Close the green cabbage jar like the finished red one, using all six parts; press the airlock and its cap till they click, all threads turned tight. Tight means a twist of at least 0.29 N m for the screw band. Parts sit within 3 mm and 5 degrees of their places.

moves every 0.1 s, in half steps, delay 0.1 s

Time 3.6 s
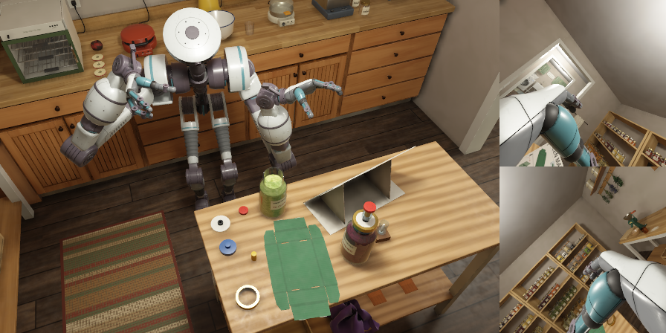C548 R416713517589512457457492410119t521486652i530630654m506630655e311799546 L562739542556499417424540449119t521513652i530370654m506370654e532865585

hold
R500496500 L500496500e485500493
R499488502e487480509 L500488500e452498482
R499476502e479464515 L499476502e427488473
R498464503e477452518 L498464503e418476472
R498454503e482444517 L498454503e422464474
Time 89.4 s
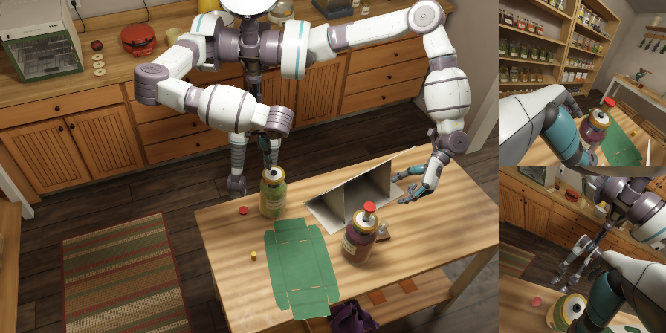C548 R507767502502599486486514598103t521497653i534619655m509620654e412698521 L625785468423564502503501600050t522493653i522399654m508446593e650678574

R457456501481464504500 L517576492499508487500t500489500i500504500
R460458500482466505500 L515578491500508486500t500495500i500508500m500500499
R460458500483466504500e469458526 L514580490499508487500t500501500i499500500m501500500
R458460499483466504500e469436537 L512578493500508488500t499500500i499500500m500500501
R454460497482466503500e467428545 L508572495500506488500t500499500i500501500m500500501
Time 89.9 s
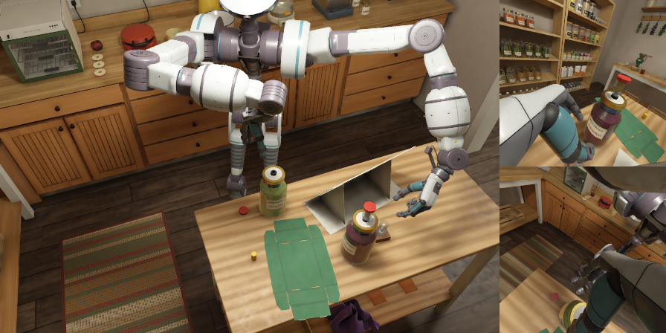C548 R497756502506595471456529585103t521497653i534619655m509620654e404688527 L630805465431572507511501599034t522481653i522407654m509446592e653692567

R453458499482466503500e460444544 L505560496499506490500t501485498i502515498m500500497
R451462502482466503500 L503556499498504492500t500499500i500501500m500500499
R451464499482464503500 L503546499t500500501i500496500
R452462498482464503500 L499534497t499505501m500500502
R452464498482466503500 L500522500t500501500
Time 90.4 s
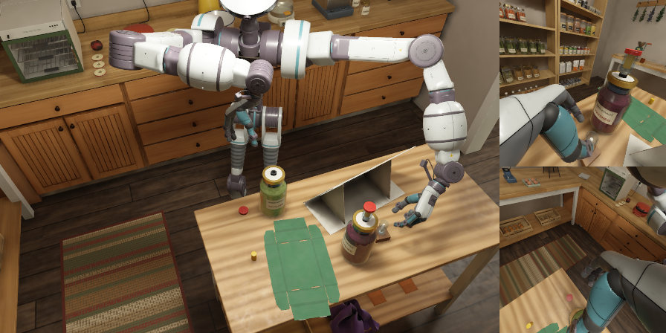C548 R485745501516590458432540561103t521497653i534619655m509620654e393676537 L632820465437577510515500599029t522477653i522409654m509446592e654703563

R452466498482466503500
R449464498482466503500
R449466498482466503500e433494552
R447468497482466503500
R447470497482466503500
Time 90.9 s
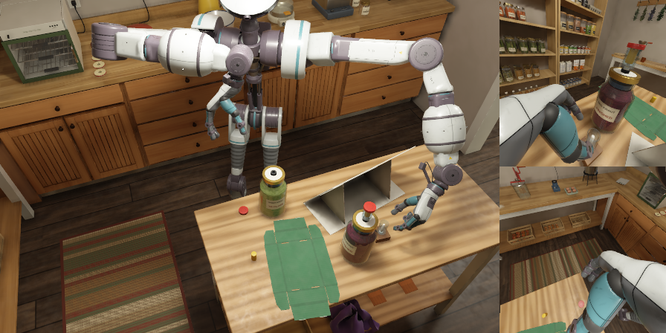C548 R473736500528583451417546530103t521497653i534619655m509620654e376675549 L632823464437577509515500599032t521478653i522406654m509446593e655706563

R447470497482466503500
R446472496482466503500
R446472496482466503500
R446474496480466502500
R444474495480466502500e425538580
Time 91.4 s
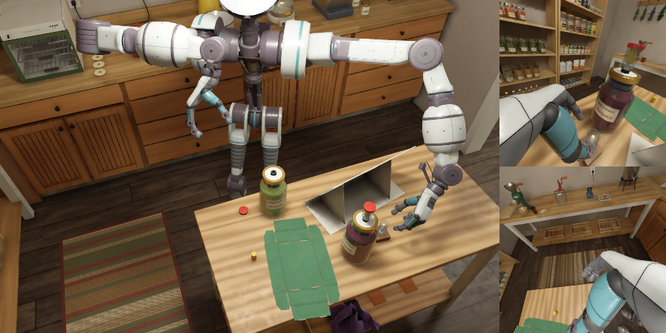C548 R459727499543575449411545492103t521497653i534619655m509620654e354682569 L632823464437577509515500599032t521478653i522406654m509446593e655706563

R444476495482466503500e424554578
R442478494482466503500
R442482494483464501500
R442484494481464500500
R440484493481466500500
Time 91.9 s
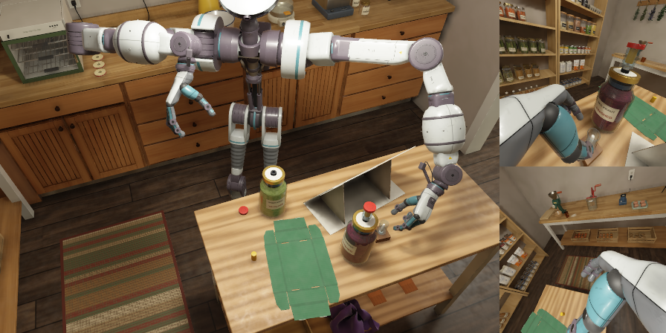C548 R446722498555569453417540461103t521497653i533619655m509620654e340693585 L632823465437577509515500599032t521478653i522406654m509446593e655706563

R440488493481466500500
R440490493481464500500
R439496492481464500500
R439502492481466500500
R439508492481466500500
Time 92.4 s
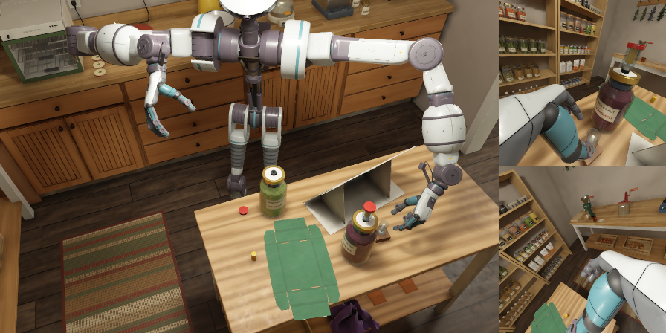C548 R431718497567563461433530432103t521497653i533619655m509620654e328709608 L632823465437577509515500599032t521478653i522406654m509446593e655706563

R442514491481464500500
R446524492481464500500
R449532491482464498500
R455540493482464498500
R462546492482464498500
